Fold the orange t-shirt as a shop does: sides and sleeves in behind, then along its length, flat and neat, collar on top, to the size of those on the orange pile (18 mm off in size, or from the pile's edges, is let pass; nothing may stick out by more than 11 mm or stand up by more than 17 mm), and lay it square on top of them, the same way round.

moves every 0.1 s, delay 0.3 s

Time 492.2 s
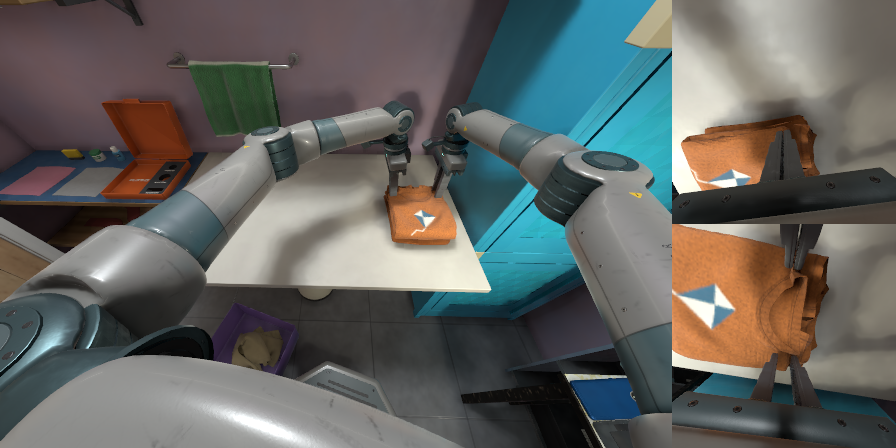C551 R589638399507600500500500600023e597559314 L549636397515599500500500600002e464569355 E518550

R499499494
R499499495500500500496
R499499495
R500499495500500500497
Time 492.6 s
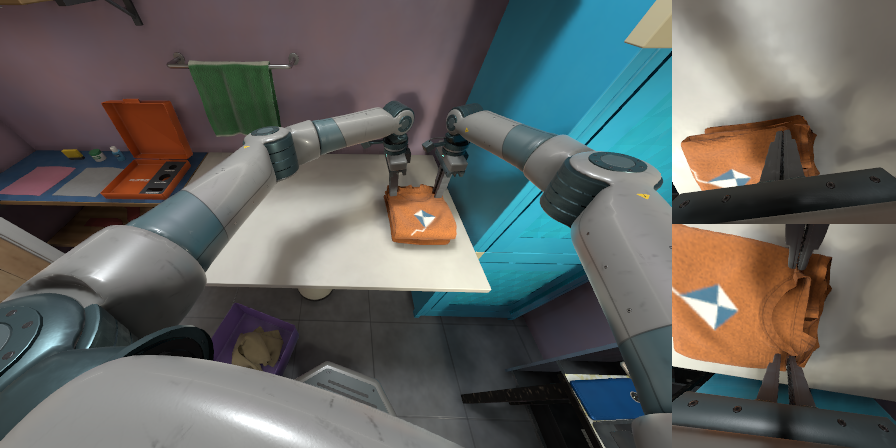C551 R589638397507600500500500600013e599558314 L549636397515599500500500600002e464569355 E518550

R500499495
R500499495500500500505
hold
hold
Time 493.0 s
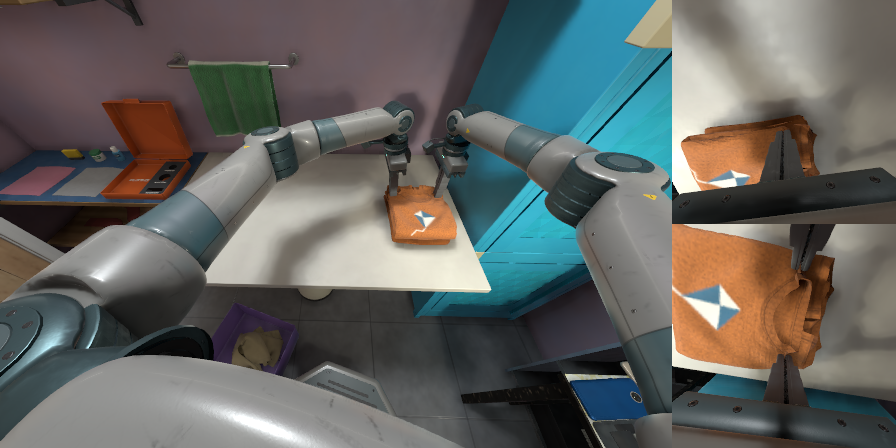C551 R589638396507600500500500600002e600558313 L549636397515599500500500600002e464569355 E518550

hold
R499499498500500500495
hold
hold
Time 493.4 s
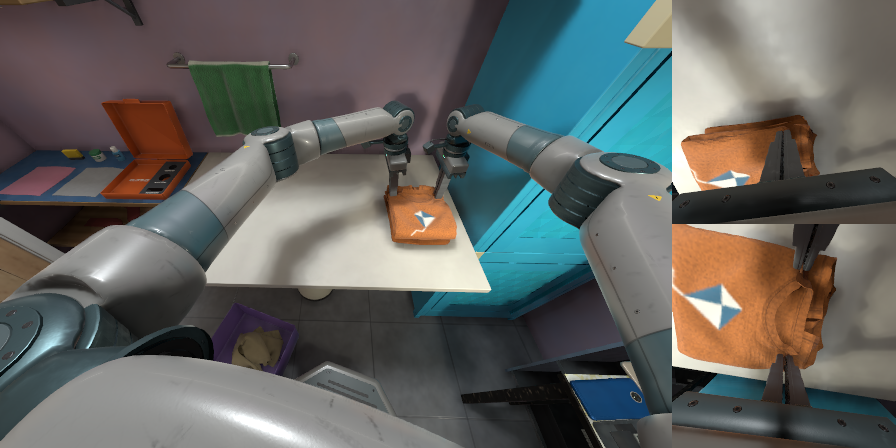C551 R589638396507600500500500600005e601558312 L549636397515599500500500600002e464569355 E518550

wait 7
R500498499 L499498499
R500496499 L499496499
R500494499 L499495499
R499492499 L500494500
R499491499501500500500 L500493500501500500500
R499491500 L500492500
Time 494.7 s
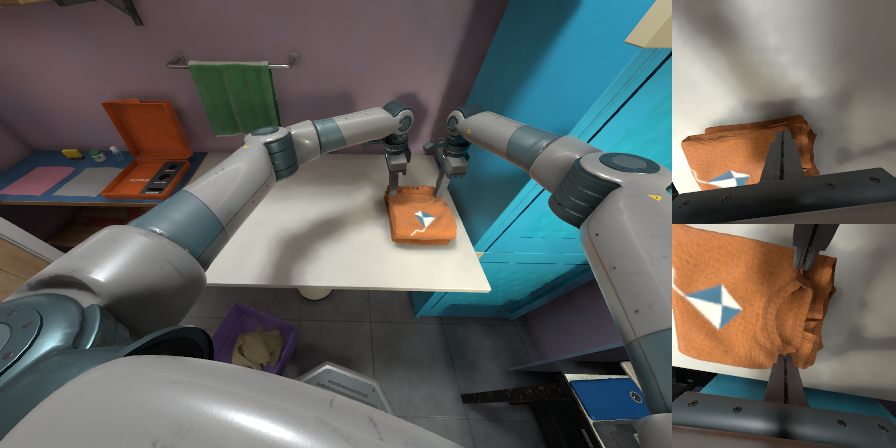C551 R589638396507600500500500600002e601558312 L549636397515599500500500600002e464569355 E518550

R500491500502500500500 L499492501502501500500e502493501
R500491501 L499492501
R500491501502500500500 L499493502502501500500
R500491502502501500500 L500493502502500500500
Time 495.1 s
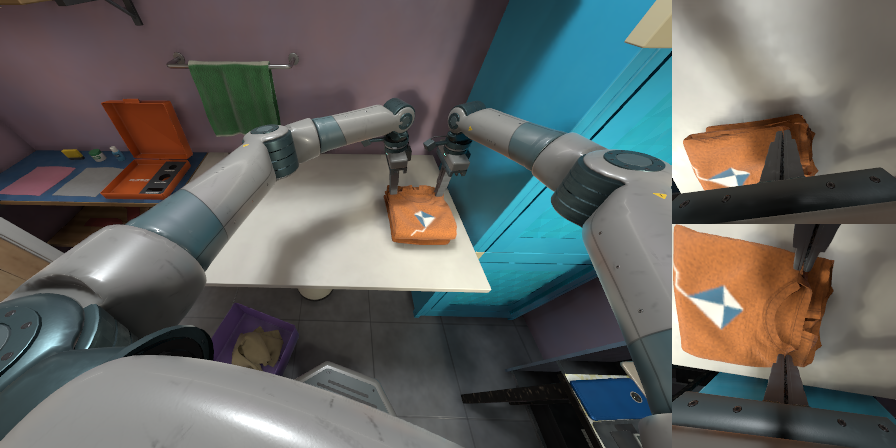C551 R589636396507600500500500600002e602557312 L549634397515599500500500600002e464568356 E518550

R500493502502501500500 L499495503502500500500
R500494503503500500500 L499496504502500500500
R500495504503500500500 L499496505503500500500
R499495505503500500500 L499497505503500500500
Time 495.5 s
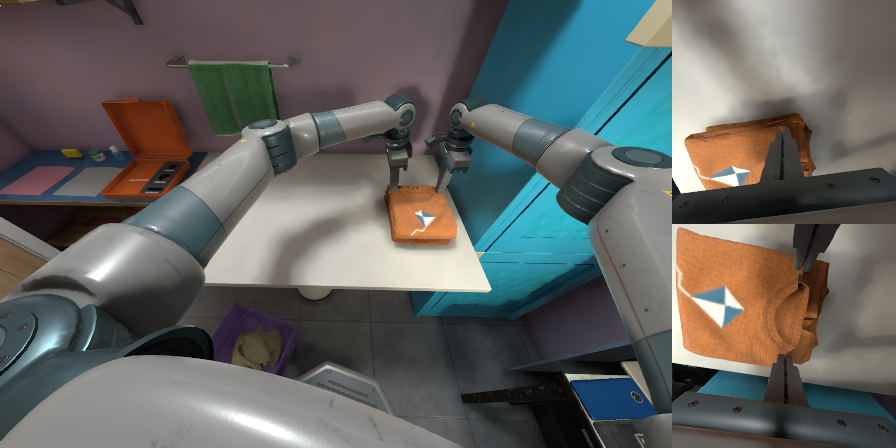C551 R589633397507600502500498600002e603555312 L549632398515599502501498600002e463566356 E518550

R499495505503500500500 L500497505503500500500
R499495506504500500500 L499497506503500500500
R499496506 L499497506503500499500
R500497506503500500500 L500498505503500499500
